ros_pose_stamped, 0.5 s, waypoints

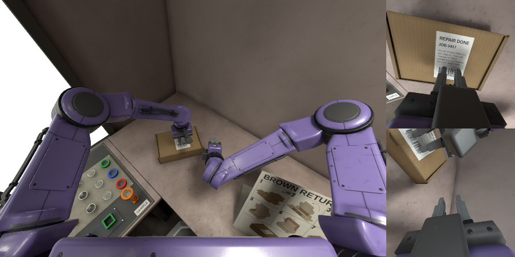R 473 -87 180, 86 -7 -50, 50 -4 86, 28. L 541 55 92, 0 0 -100, 25 -97 0, 22. Base. Head 0 52. Camera 127 0 736, 61 0 -79, 0 -100 0
right_pose: {position: {x: 0.4734, y: -0.0871, z: 0.1800}, orientation: {x: 0.636, y: 0.590, z: 0.338, w: 0.366}}
right_gripper: {position: 0.0283}
left_pose: {position: {x: 0.5410, y: 0.0545, z: 0.0924}, orientation: {x: -0.992, y: -0.126, z: -0.001, w: 0.001}}
left_gripper: {position: 0.0220}
base: {forward: 0.0000, left: 0.0000, turn_left: 0.000}
head: {pan: 0.001, tilt: 0.907}

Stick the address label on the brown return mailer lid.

right_pose: {position: {x: 0.4725, y: -0.0872, z: 0.1806}, orientation: {x: 0.636, y: 0.589, z: 0.338, w: 0.366}}
left_pose: {position: {x: 0.5228, y: 0.0500, z: 0.0774}, orientation: {x: -0.992, y: -0.127, z: 0.000, w: 0.001}}
